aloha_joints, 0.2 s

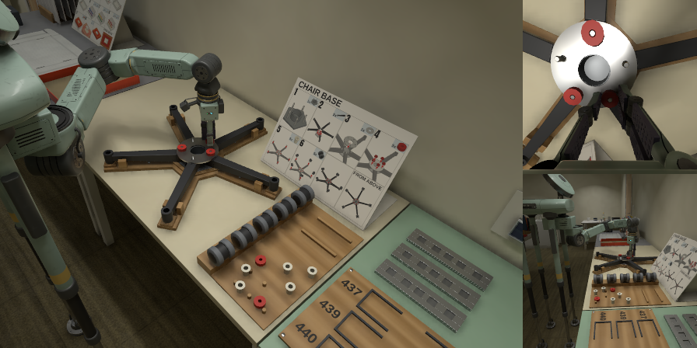R joints -50 100 77 112 76 98 147, 664 -58 81, -1 0 -100, 52 85 0, 27. Torso joints 531. Base. Camera 40 -884 828, 55 51 -66, 71 -70 6
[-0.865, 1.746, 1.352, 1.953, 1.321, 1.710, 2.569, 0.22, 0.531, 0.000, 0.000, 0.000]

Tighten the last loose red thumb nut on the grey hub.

[-0.860, 1.722, 1.335, 1.954, 1.339, 1.727, 2.824, 0.00, 0.531, 0.000, 0.000, 0.000]
